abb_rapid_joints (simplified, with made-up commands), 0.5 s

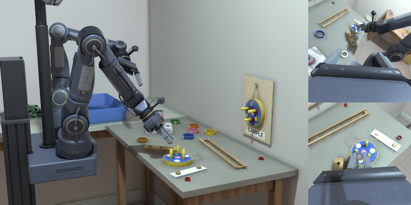R joints 8 10 5 135 74 -37 116, 423 -320 89, 57 -36 -74, -53 -85 0, 18. L joints -15 3 -3 107 36 65 120, 371 38 289, 2 -80 -60, -86 -33 40, 110. Torso joints 435. Base. Camera -172 -1765 579, 34 92 -21, 94 -35 -1
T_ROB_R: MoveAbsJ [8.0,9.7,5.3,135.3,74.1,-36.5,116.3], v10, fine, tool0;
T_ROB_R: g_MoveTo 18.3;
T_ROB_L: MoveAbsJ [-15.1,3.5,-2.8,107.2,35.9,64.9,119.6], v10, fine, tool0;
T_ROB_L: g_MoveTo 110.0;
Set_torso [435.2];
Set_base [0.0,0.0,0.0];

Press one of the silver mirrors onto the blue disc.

T_ROB_R: MoveAbsJ [9.2,14.5,5.0,136.1,65.9,-38.1,125.3], v40, fine, tool0;
T_ROB_R: g_MoveTo 0.0;
